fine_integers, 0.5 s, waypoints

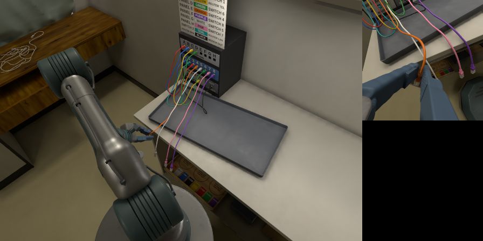R 292 418 778, 73 -7 -68, -47 -78 -42, 10. Base. Camera -10 -210 1681, 40 49 -77, 70 -71 -9
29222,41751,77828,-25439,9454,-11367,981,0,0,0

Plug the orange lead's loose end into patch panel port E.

31379,41931,84986,-21117,16774,-9916,0,12,4,1
